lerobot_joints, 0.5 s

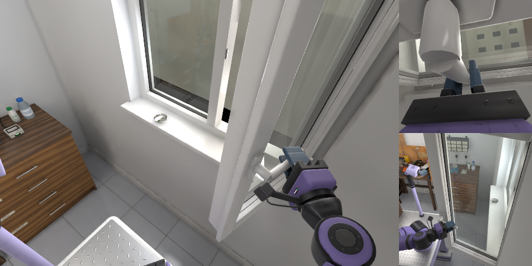R joints -54 -62 -52 129 -152 -26 -162, 566 -209 1468, 76 65 -2, 0 2 100, 17. Camera 186 -204 1816, 62 38 -69, 58 -82 6
{"j1.pos": -54.3, "j2.pos": -62.0, "j3.pos": -52.3, "j4.pos": 129.1, "j5.pos": -151.7, "j6.pos": -25.9, "j7.pos": -162.4, "grip.pos": 18}

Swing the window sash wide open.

{"j1.pos": -56.0, "j2.pos": -63.8, "j3.pos": -56.0, "j4.pos": 124.0, "j5.pos": -153.6, "j6.pos": -35.3, "j7.pos": -163.2, "grip.pos": 0}
